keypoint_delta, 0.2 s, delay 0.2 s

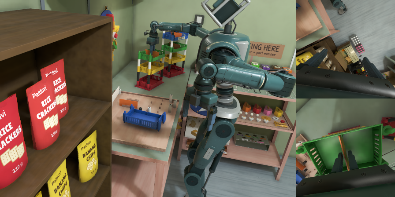R 63 497 1906, -1 100 0, 53 0 85, 17. L 218 466 831, -1 100 0, 64 1 -77, 110. Base. Camera 1580, 3 42 91, 100 -7 0

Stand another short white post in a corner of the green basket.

R500489500498500496502500503 L500500500 B500500500
